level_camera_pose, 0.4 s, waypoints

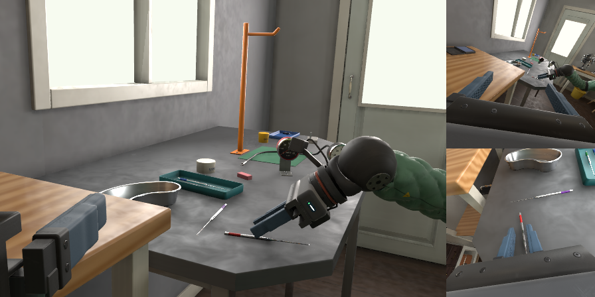R 76 279 665, -76 62 18, 24 0 97, 24. L -137 98 238, 2 8 100, 100 -5 -2, 110. Camera 305, 1 21 98, 100 -4 0
R519570416424562518524500597024 L466525310502508600600495498110

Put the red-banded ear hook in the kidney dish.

R517572417
